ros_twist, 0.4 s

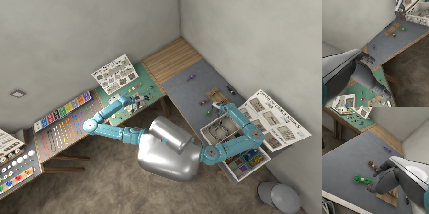R 479 -251 135, -14 5 -99, 75 66 -7, 17, tips 15 24 124, 16 69 125, 6 43 74. L 348 345 308, 0 0 -100, -83 56 0, 96, tips 15 12 123, 21 -106 124, 4 -106 125. Base. Camera -54 -140 1450, 32 26 -91, 27 -95 -17

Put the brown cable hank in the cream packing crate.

right_twist: {linear: {x: 0.180, y: 0.167, z: -0.027}, angular: {x: -0.07, y: -0.19, z: -0.18}}
right_gripper: {position: 0.017}
right_thumb: {thumb_x: 0.000, thumb_y: 0.000, thumb_z: 0.000}
right_index: {index_x: 0.000, index_y: 0.000, index_z: 0.000}
right_middle: {middle_x: 0.000, middle_y: 0.000, middle_z: 0.000}
left_twist: {linear: {x: 0.000, y: 0.000, z: 0.000}, angular: {x: 0.00, y: 0.00, z: 0.00}}
left_gripper: {position: 0.096}
left_thumb: {thumb_x: 0.000, thumb_y: 0.000, thumb_z: 0.000}
left_index: {index_x: 0.000, index_y: 0.000, index_z: 0.000}
left_middle: {middle_x: 0.000, middle_y: 0.000, middle_z: 0.000}
cmd_vel: {linear: {x: 0.000, y: 0.000}, angular: {z: 0.000}}
